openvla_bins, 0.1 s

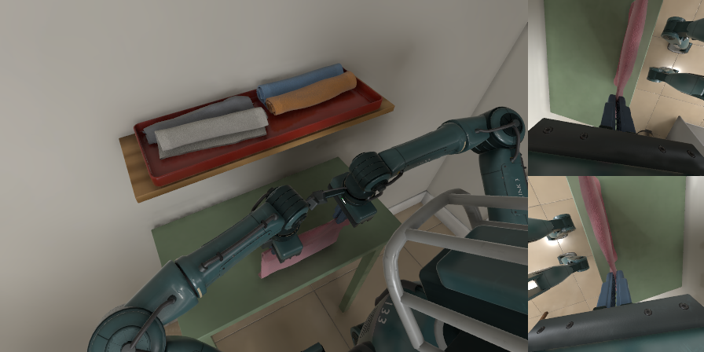R 187 101 766, -7 53 85, -43 -78 45, 4. L 25 165 713, -7 53 84, 43 78 -46, 4. Base. Camera 836, -1 -67 -75

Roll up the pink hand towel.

129 123 120 130 128 128 10 128 124 119 129 126 128 9 128 128 128
